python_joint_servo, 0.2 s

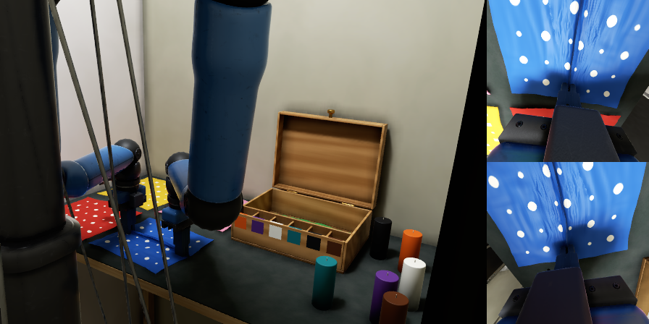R joints -48 8 83 0 -91 -38, 350 86 14, 1 0 -100, 100 -7 1, 2. L joints 14 -10 102 0 -93 -108, 364 289 14, 0 1 -100, -100 7 0, 2. Torso joints 760. Base. Camera -409 -519 527, 84 48 -27, 51 -86 4
right.servo_j([-0.843, 0.140, 1.445, -0.005, -1.584, -0.661])
right.gripper.move(0.002)
left.servo_j([0.247, -0.171, 1.786, -0.007, -1.616, -1.886])
left.gripper.move(0.002)
torso.move(0.760)
base.move(0.000, 0.000, 0.000)

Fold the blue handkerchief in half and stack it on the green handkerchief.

right.servo_j([-0.840, 0.133, 1.519, 0.000, -1.649, -0.665])
right.gripper.move(0.000)
left.servo_j([0.246, -0.175, 1.855, -0.006, -1.682, -1.886])
left.gripper.move(0.001)
